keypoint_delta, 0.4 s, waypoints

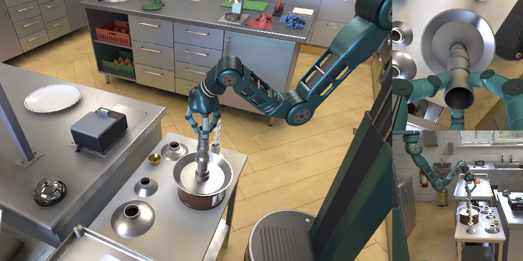R 33 580 724, 1 100 0, 90 -1 -43, 29, tips 0 -20 152, 20 12 152, -22 13 151. Base. Camera 881, 1 62 78, 100 -2 0

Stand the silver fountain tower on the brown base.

R501508500512500494485501507t500518491i477486486m524487487
